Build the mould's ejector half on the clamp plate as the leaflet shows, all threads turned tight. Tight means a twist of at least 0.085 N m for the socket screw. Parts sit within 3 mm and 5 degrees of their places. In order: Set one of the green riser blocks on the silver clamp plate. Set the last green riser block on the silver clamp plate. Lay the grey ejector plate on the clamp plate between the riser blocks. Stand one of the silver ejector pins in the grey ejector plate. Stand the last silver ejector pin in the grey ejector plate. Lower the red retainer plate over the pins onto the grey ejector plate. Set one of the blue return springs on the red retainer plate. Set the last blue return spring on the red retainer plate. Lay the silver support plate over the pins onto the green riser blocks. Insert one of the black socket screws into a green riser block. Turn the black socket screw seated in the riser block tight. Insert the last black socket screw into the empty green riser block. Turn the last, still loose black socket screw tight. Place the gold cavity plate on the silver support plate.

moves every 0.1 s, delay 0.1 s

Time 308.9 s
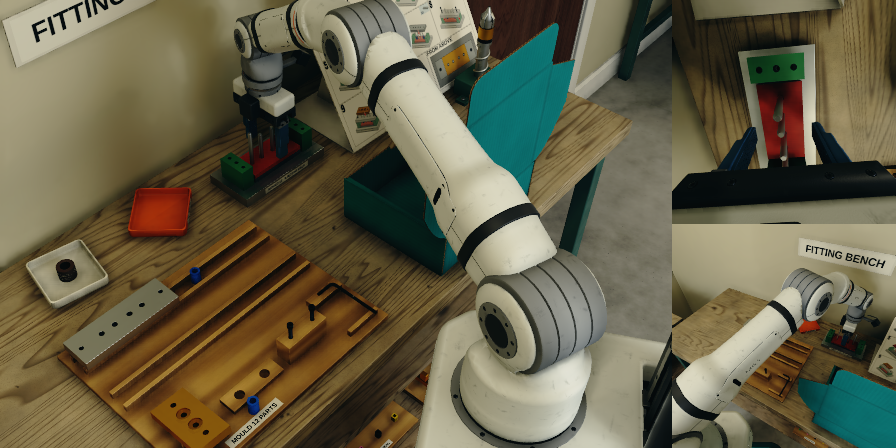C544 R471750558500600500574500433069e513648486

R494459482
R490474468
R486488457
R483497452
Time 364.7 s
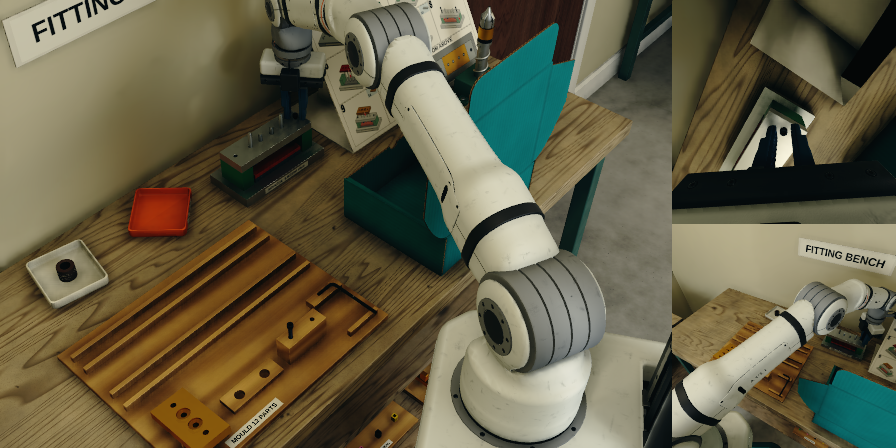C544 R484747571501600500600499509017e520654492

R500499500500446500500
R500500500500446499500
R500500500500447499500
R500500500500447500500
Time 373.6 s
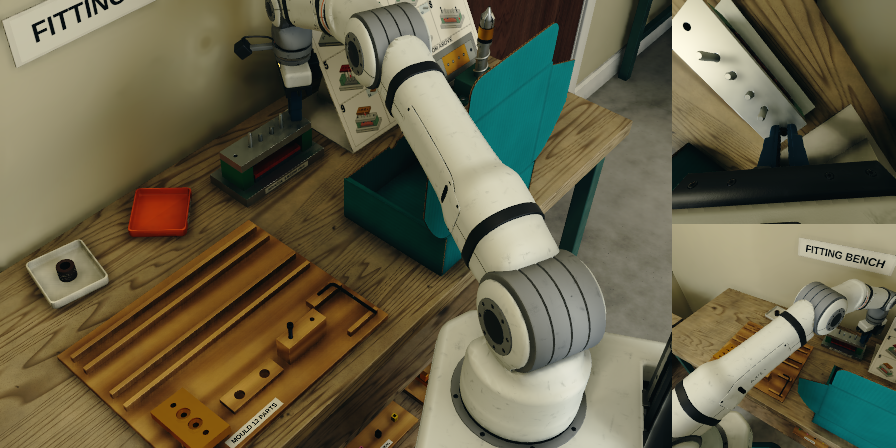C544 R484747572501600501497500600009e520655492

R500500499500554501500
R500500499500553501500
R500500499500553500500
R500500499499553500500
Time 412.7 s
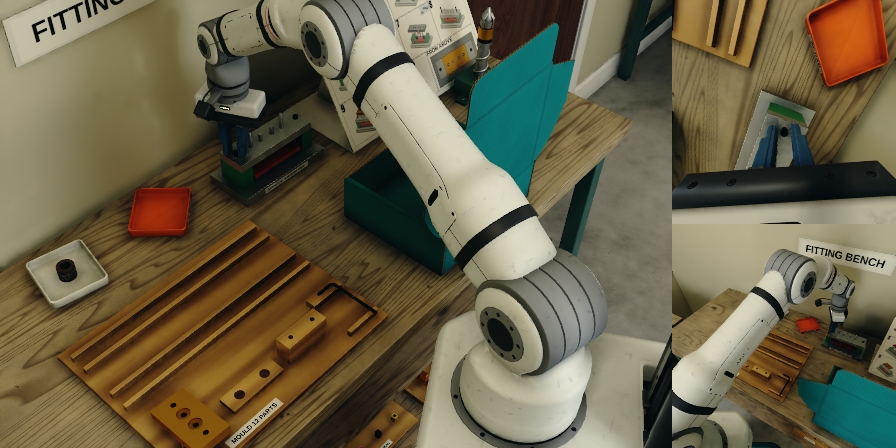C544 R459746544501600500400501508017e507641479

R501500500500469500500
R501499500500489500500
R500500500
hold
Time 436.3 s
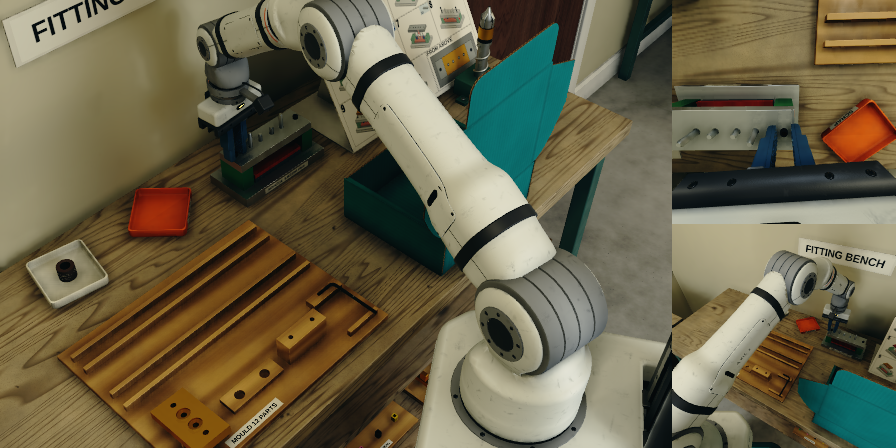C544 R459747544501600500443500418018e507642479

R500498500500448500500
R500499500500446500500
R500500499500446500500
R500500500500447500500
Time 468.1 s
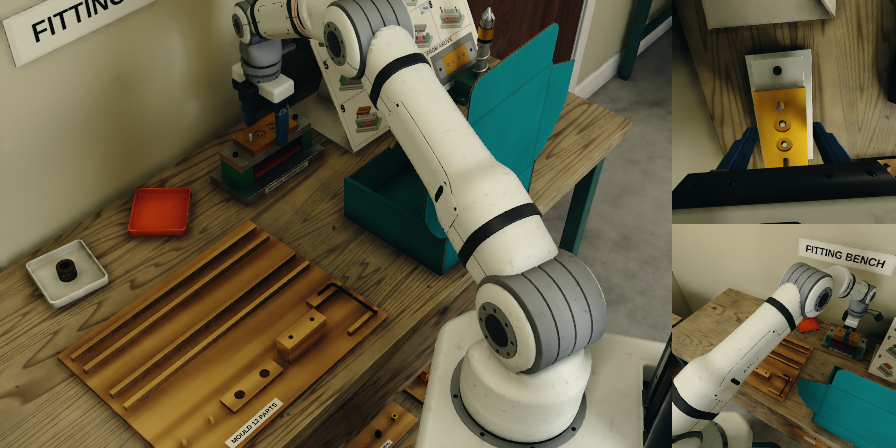C544 R472744558501600500574500433071e514644485

R507460488
R510456482
R512459478
R511467480
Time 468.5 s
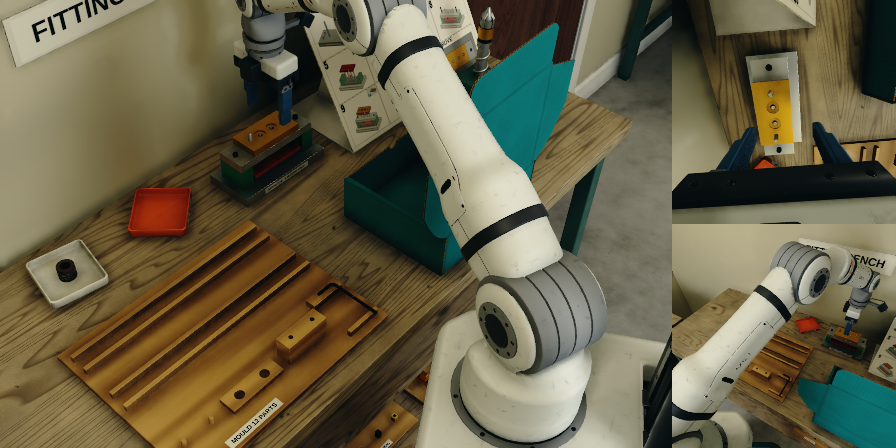C544 R475727552500600500574500433071e519627477

R508476486
R504488493
hold
hold
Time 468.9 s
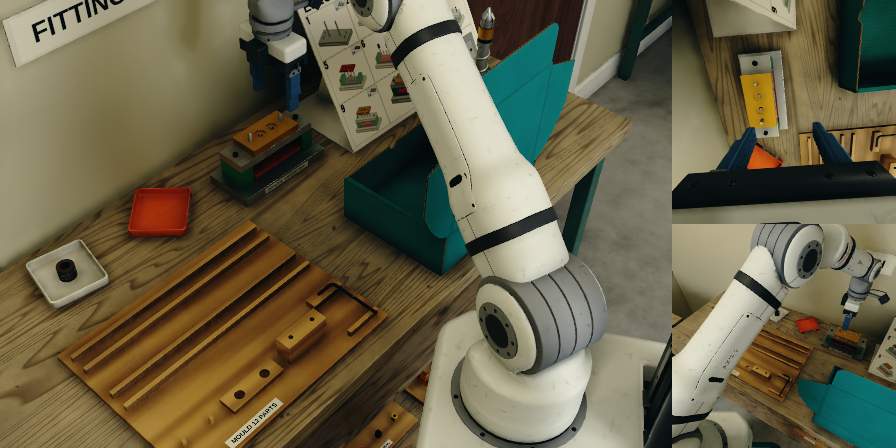C544 R478718547501600500574500433071e521621473

hold
hold
hold
hold
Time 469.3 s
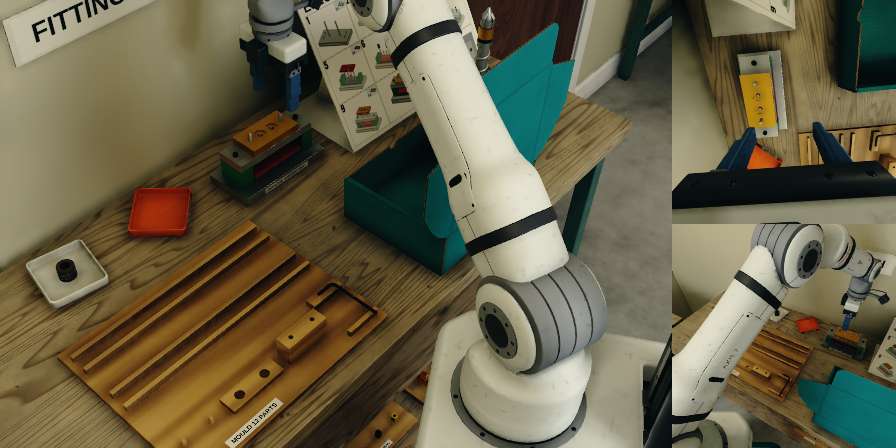C544 R478718547501600500574500433071e521621473

hold
hold
hold
hold
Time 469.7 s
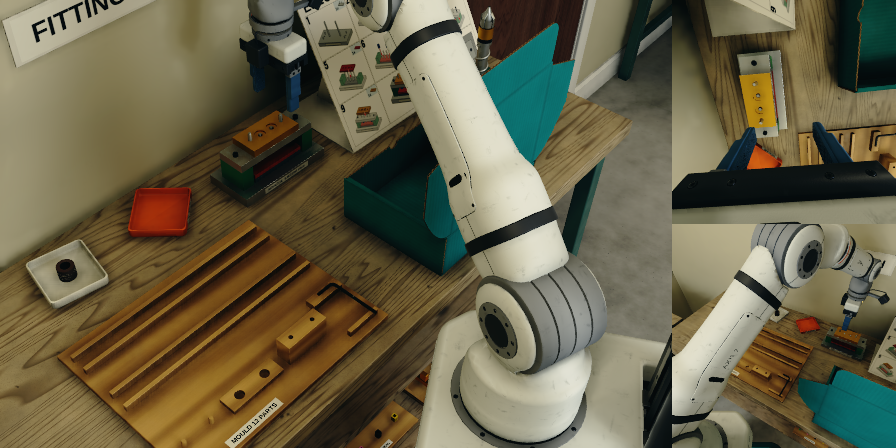C544 R478718547501600500574500433071e521621473

done
